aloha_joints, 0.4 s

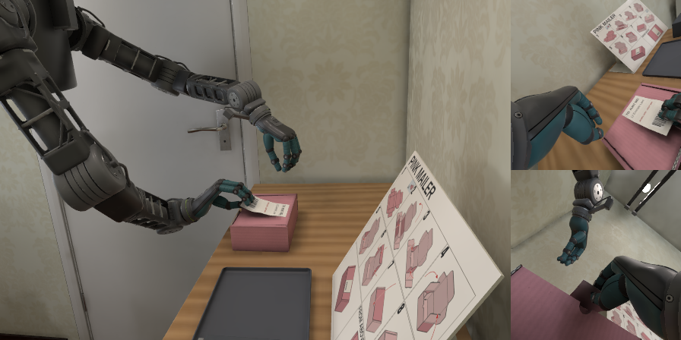R joints 25 8 -91 63 -76 -102 120, 477 -39 909, 91 -28 -31, 29 -10 95, 0, tips 15 46 122, 20 57 124, 4 57 124, -12 55 121. L joints 54 32 -75 90 47 -45 19, 579 35 972, 6 -5 -100, -74 67 -8, 7, tips 15 -36 124, 21 -57 126, 4 -58 125, -13 -59 122. Torso joints 659. Base. Camera 416 -1017 1283, 8 96 -28, 99 -11 -7
[0.937, 0.562, -1.305, 1.570, 0.826, -0.777, 0.327, 0.07, 0.015, -0.036, 0.124, 0.021, -0.057, 0.126, 0.004, -0.058, 0.125, -0.013, -0.059, 0.122, 0.432, 0.132, -1.589, 1.099, -1.329, -1.778, 2.095, 0.00, 0.015, 0.046, 0.122, 0.020, 0.057, 0.124, 0.004, 0.057, 0.124, -0.012, 0.055, 0.121, 0.659, 0.000, 0.000, 0.000]

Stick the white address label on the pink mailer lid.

[0.934, 0.382, -1.305, 1.470, 0.695, -0.991, 0.577, 0.08, 0.015, -0.035, 0.124, 0.021, -0.058, 0.126, 0.004, -0.058, 0.126, -0.013, -0.059, 0.122, 0.432, 0.132, -1.589, 1.100, -1.329, -1.778, 2.095, 0.00, 0.016, 0.054, 0.119, 0.020, 0.051, 0.121, 0.005, 0.054, 0.122, -0.012, 0.056, 0.121, 0.659, 0.000, 0.000, 0.000]
